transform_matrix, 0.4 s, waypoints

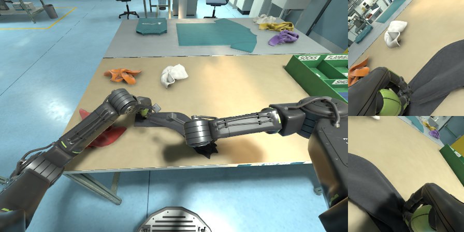R 409 -114 820, 2 -2 -100, 81 -59 3, 0, tips 14 51 119, 18 58 125, 3 56 124, -12 53 122, -27 55 110. L 524 124 822, 1 1 -100, -98 22 -1, 0, tips 14 -52 119, 24 -56 125, 3 -56 125, -12 -52 122, -27 -54 110. Base. Head 0 50. Camera 100 0 1333, 64 0 -77, 0 -100 0
right matrix: 0.586 0.810 0.016 0.409 0.810 -0.586 -0.024 -0.114 -0.010 0.027 -1.000 0.820; gripper: 0.000; thumb: 0.014 0.051 0.119; index: 0.018 0.058 0.125; middle: 0.003 0.056 0.124; ring: -0.012 0.053 0.122; little: -0.027 0.055 0.110
left matrix: -0.219 -0.976 0.014 0.524 -0.976 0.219 0.006 0.124 -0.009 -0.013 -1.000 0.822; gripper: 0.000; thumb: 0.014 -0.052 0.119; index: 0.024 -0.056 0.125; middle: 0.003 -0.056 0.125; ring: -0.012 -0.052 0.122; little: -0.027 -0.054 0.110
base: 0.000 0.000 0.000
head: 0.001 0.872

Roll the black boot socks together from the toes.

right matrix: 0.592 0.806 0.015 0.409 0.806 -0.591 -0.021 -0.113 -0.009 0.024 -1.000 0.820; gripper: 0.012; thumb: 0.015 0.033 0.125; index: 0.021 0.060 0.126; middle: 0.004 0.060 0.126; ring: -0.012 0.060 0.122; little: -0.028 0.063 0.110
left matrix: -0.218 -0.976 0.012 0.524 -0.976 0.218 0.007 0.124 -0.010 -0.011 -1.000 0.821; gripper: 0.015; thumb: 0.015 -0.029 0.125; index: 0.020 -0.060 0.125; middle: 0.004 -0.060 0.125; ring: -0.012 -0.060 0.122; little: -0.027 -0.063 0.110
